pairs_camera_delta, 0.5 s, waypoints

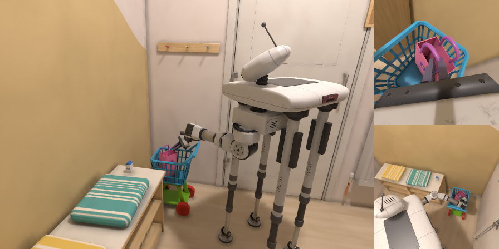R -104 189 1725, -81 57 13, -40 -69 60, 9. Camera 1259, 2 -94 -33

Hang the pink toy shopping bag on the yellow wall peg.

position x=+2 y=-116 z=-41 rotation rx=-0.2 ry=+0.2 rz=-0.2 grip=-9
